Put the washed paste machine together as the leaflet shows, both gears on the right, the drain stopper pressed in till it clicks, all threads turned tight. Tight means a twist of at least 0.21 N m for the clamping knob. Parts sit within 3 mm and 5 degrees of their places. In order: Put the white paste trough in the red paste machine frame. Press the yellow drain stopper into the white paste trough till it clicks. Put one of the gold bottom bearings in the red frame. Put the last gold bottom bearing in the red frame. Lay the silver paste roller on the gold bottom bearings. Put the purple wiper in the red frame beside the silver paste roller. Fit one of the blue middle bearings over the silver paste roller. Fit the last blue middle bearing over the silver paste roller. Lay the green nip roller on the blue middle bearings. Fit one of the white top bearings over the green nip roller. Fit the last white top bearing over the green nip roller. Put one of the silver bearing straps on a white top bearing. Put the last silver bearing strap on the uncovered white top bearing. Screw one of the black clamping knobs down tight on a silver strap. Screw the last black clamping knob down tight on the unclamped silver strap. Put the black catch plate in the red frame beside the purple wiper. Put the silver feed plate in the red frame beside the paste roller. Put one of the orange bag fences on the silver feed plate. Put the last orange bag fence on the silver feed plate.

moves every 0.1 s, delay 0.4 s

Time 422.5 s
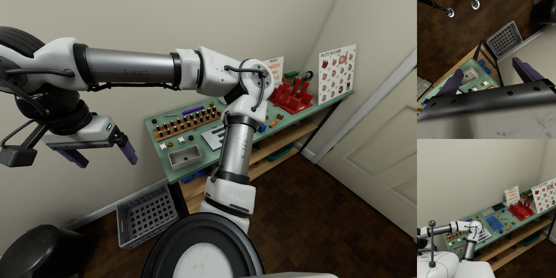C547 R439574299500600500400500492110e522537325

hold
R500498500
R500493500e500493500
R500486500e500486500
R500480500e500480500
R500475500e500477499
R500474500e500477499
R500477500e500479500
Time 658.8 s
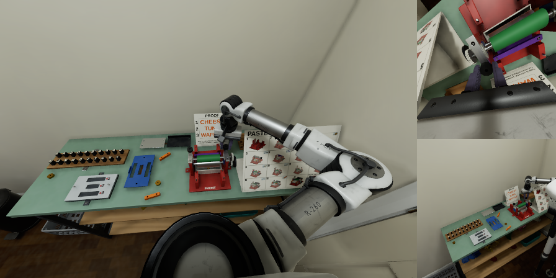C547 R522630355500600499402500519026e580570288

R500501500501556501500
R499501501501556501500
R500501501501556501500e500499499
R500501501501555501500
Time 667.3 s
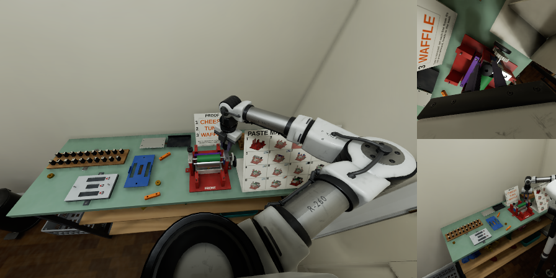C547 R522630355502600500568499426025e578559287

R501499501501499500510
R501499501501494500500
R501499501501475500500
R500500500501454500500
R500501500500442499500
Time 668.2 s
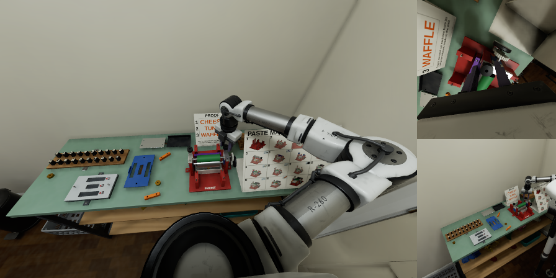C547 R522630356501600502577500436035e578558286

R500500500499441499500
R500500500500441500500
R500500500500440500500
R500500500500440499500
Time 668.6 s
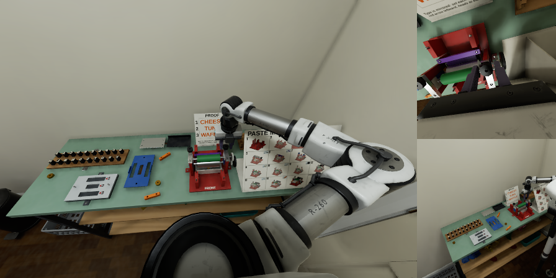C547 R522630356500600502599500516035e579562286

R500500500499440499500
R500500499499440499500
R500500499499440500500
R500500500500440500500
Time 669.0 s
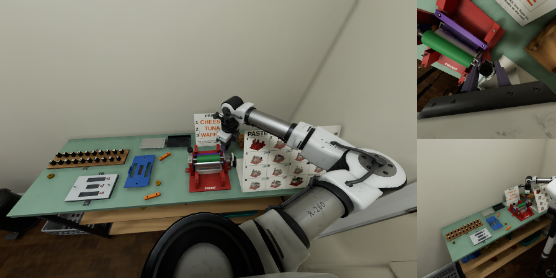C547 R522630356499600501553499585035e580566286

R500500500500440500500
R500501500500440499500
R500500500499440499500e500507502
R500500500499441499500
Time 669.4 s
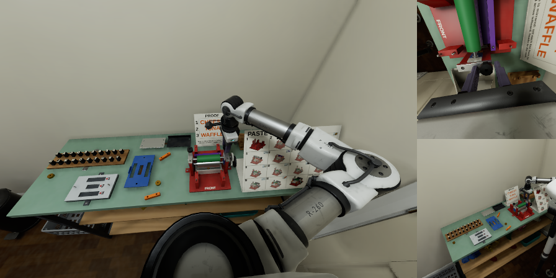C547 R522630355499600500471500596035e580568286

R500500500499441499500
R500500500500440499500
R500500500500444500500
R501500500500464500500
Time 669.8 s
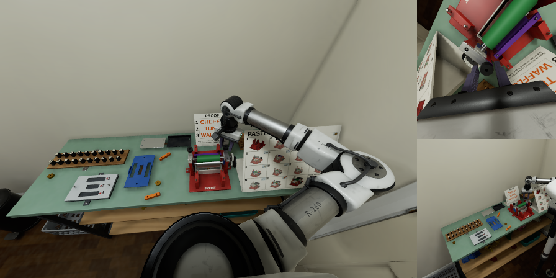C547 R522630355500600499409500540035e580570287

R500500500500486500500
hold
hold
R500501500500501500482
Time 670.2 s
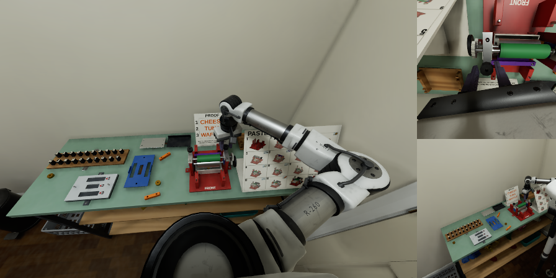C547 R522630355501600499409501460035e580571288

hold
R500500500500502500500
R500500500500506500500
R501500500500523500500
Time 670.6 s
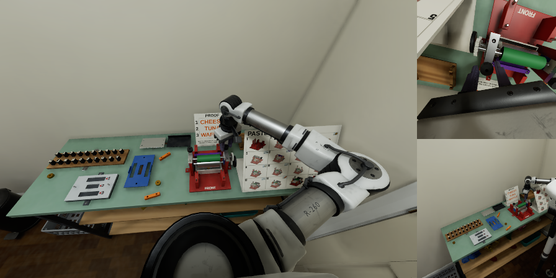C547 R522630355501600499414501449035e580572288

R501500500500542500500
R501500500500552500500
R500500500500555501490
R500500500501555501500e501501498
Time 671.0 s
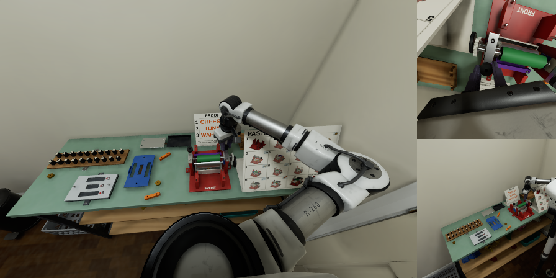C547 R522630355501600499412501452026e580572288

R500499500501555501500
R500499500501554501500
R500499500501554501500
R500499501501555501500
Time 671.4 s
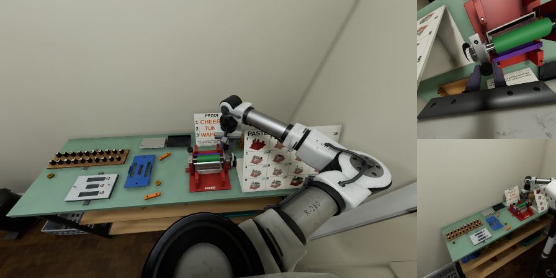C547 R522630355500600498401501516025e580570288

R500499501501555501500
R500499501502555500500
R500499501502555500500
R500499501502555500500
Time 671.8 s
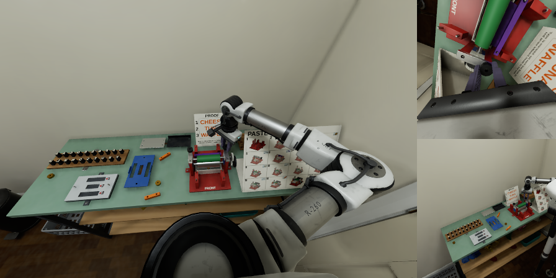C547 R522631355499600498441501581025e580570287

R500499501502554500500
R500499501502554500500
R500499501502555500500e501496497
R501499501502555500500
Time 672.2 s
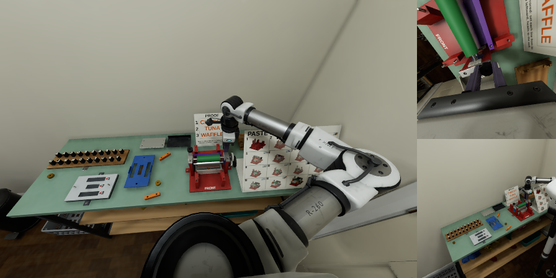C547 R522631355499600499516501599025e580567287

R501499501502555500500
R501499501501555500500
R501499501501555500500
R501499501501554500500
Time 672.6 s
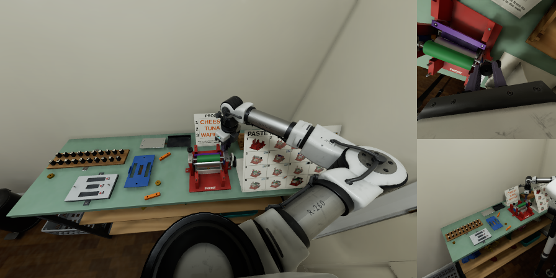C547 R522630355499600501581500559025e580565286

R501499501501554500500
R501499501501555500500
R501499501501552500500e498493501
R501499501501533500500
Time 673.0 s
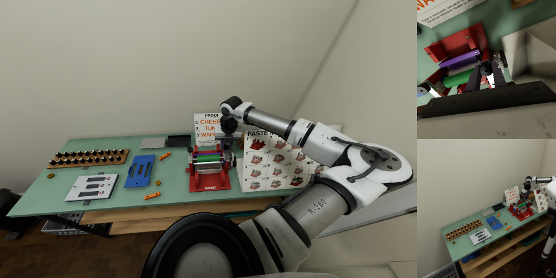C547 R522630355500600501599500485025e579562286

R501499501501513499500
hold
hold
R501499501501499500510
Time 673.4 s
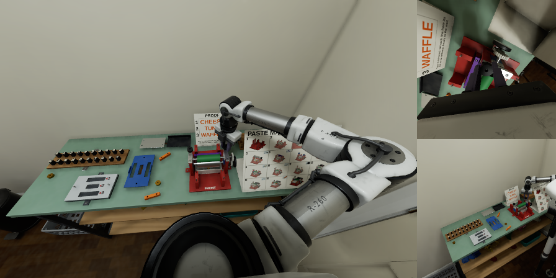C547 R522630355501600500561499421025e578558287

R501499501501494499500
R501499501501475499500
R501499501501454499500
R501499501501442500500
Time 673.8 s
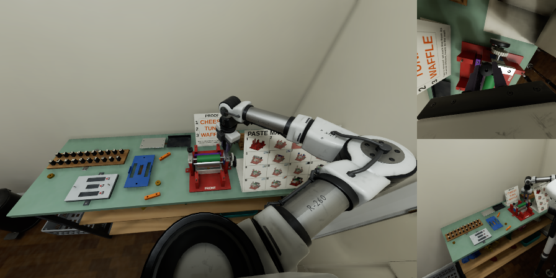C547 R522631355502600500552499414025e578558287

R500500500500439500500
R500500500499440499500
R499500500500440499500e502511500
R499501500500440499500
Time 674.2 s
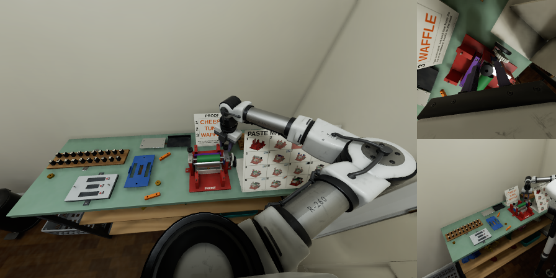C547 R522630356502600502583500444035e578559287

R500501500499440500500
R500500500499441500500
R500500500500441499500
R500500499500440499500
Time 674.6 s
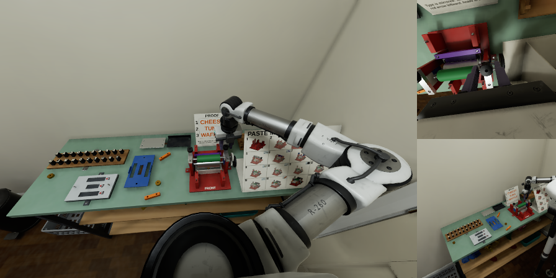C547 R522630356500600502596499527035e579563286

R500500499499440499500
R500500500499440500500e500509502
R500500500499440500500
R500500500500440500500
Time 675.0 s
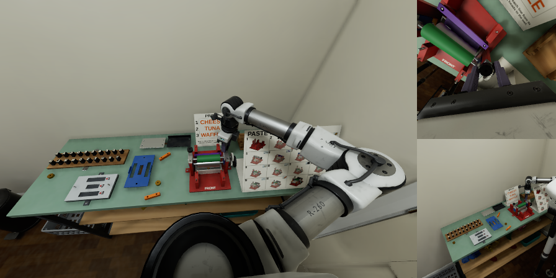C547 R522630356499600501544499590035e580566286

R500500500500440499500
R500500499499440499500
R500500500499440499500
R500500500499440500500
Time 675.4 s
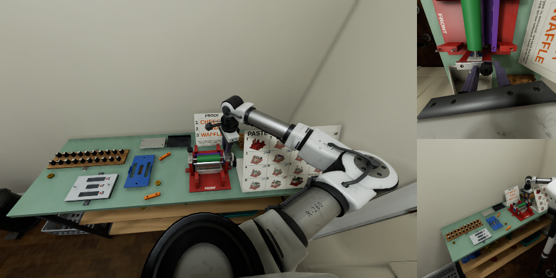C547 R522630355499600499461500592035e580569287

R501500500500441500500
R501500500500441499500
R500501500500444499500
R499501500499463499500e499505503
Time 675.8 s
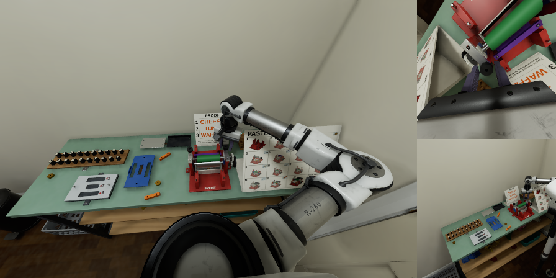C547 R522630355500600498405501531035e580570287

R500500500
R500500500500498500500
hold
R500500500500500500482
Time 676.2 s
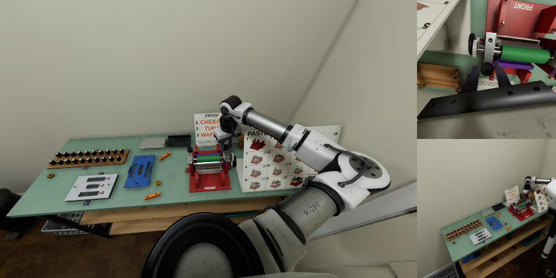C547 R522631355502600499412501453035e580571288

R501500500500501500500
R500500500500502500500
R501500500500502500500
R501500500500506500500
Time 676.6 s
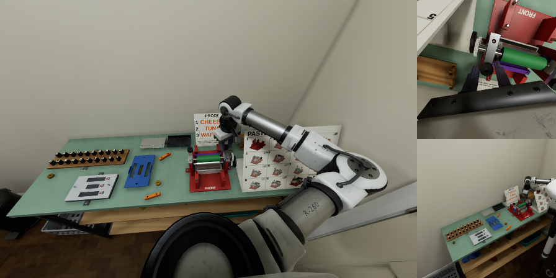C547 R522631355502600499414501448035e580572288

R501500500500523500500
R501500500501542500500
R501500500501553500500
R500500500501555501500
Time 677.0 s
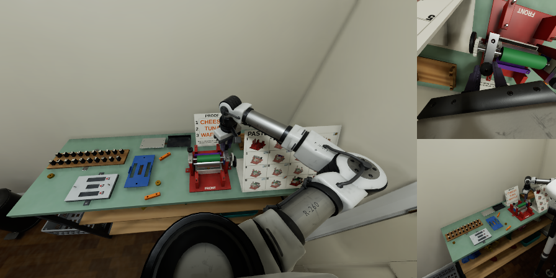C547 R522631355501600499413501450026e580572288

R500500500500555501500
R500500500500555501500
R500500500501555500500
R500500500501555500500
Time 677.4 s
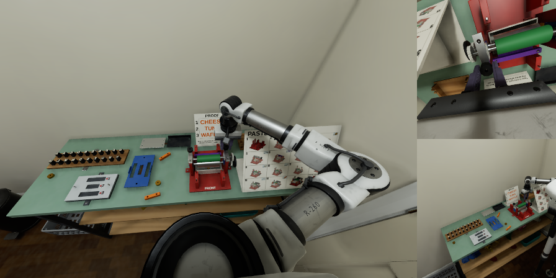C547 R522631355501600499400501506026e580571288

R500500501501555501500
R500500501501555501500
R500499501501554501500e501497497
R500499501501554500500
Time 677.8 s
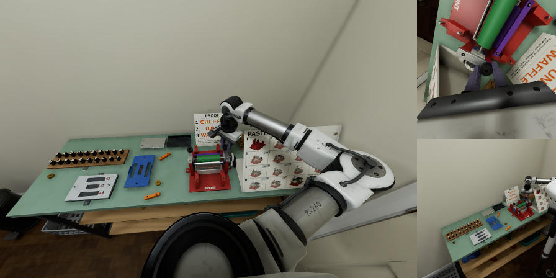C547 R522631355500600499434501575026e580570287

R500499501501555500500
R500499501501555500500
R500499501501555500500e500496499
R500499501501554500500
